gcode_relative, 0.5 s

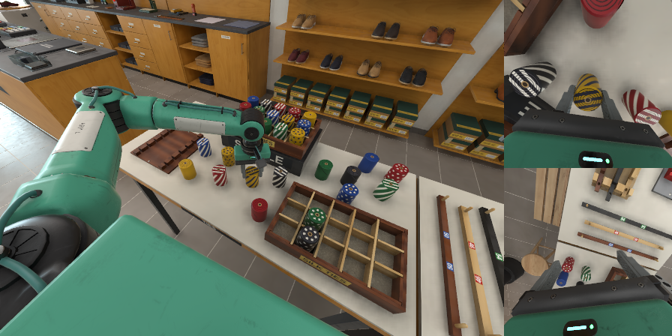R 703 -422 262, 0 1 -100, -92 -40 0, 110. L 517 222 57, 0 0 -100, -52 85 0, 49. Base. Camera 127 34 564, 61 29 -74, 43 -90 0

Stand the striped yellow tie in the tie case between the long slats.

T2 G91 G1 X-10.1 Y-38.9 Z96.2 A0.5 B0.2 C6.6 S39.7
